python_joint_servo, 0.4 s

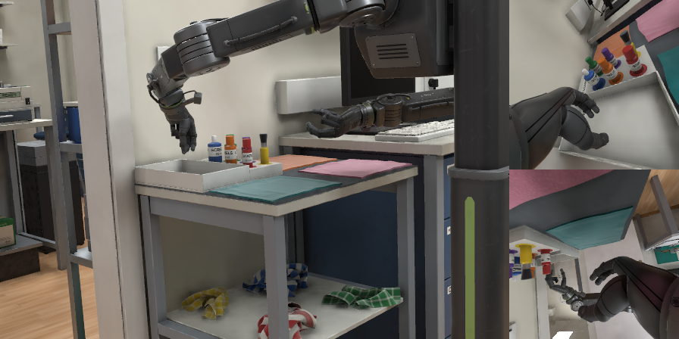R joints 2 53 -49 128 -77 3 -20, 387 -44 955, 80 51 31, -26 77 -58, 46, tips 12 10 104, 20 69 105, 5 69 105, -9 34 55, -18 33 50. L joints 70 40 -83 69 101 -48 -40, 617 186 898, 0 0 -100, -53 85 0, 35, tips 13 -15 104, 20 -63 105, 5 -63 105, -8 -34 55, -18 -33 50. Torso joints 757. Base. Camera -671 1260 1095, 69 -71 -15, -72 -69 -5
right.servo_j([0.041, 0.917, -0.856, 2.229, -1.352, 0.046, -0.351])
right.gripper.move(0.046)
right.move_thumb(0.012, 0.010, 0.104)
right.move_index(0.020, 0.069, 0.105)
right.move_middle(0.005, 0.069, 0.105)
right.move_ring(-0.009, 0.034, 0.055)
right.move_little(-0.018, 0.033, 0.050)
left.servo_j([1.227, 0.700, -1.444, 1.197, 1.761, -0.844, -0.694])
left.gripper.move(0.035)
left.move_thumb(0.013, -0.015, 0.104)
left.move_index(0.020, -0.063, 0.105)
left.move_middle(0.005, -0.063, 0.105)
left.move_ring(-0.008, -0.034, 0.055)
left.move_little(-0.018, -0.033, 0.050)
torso.move(0.757)
base.move(0.000, 0.000, 0.000)

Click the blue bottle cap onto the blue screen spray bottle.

right.servo_j([-0.494, 0.834, -0.737, 2.303, -1.396, -0.174, 0.102])
right.move_index(0.020, 0.068, 0.105)
right.move_middle(0.005, 0.068, 0.105)
right.move_ring(-0.009, 0.034, 0.054)
right.move_little(-0.018, 0.033, 0.049)
left.servo_j([1.227, 0.698, -1.444, 1.193, 1.761, -0.844, -0.695])
left.move_middle(0.005, -0.064, 0.105)
left.move_ring(-0.009, -0.034, 0.056)
left.move_little(-0.017, -0.033, 0.049)
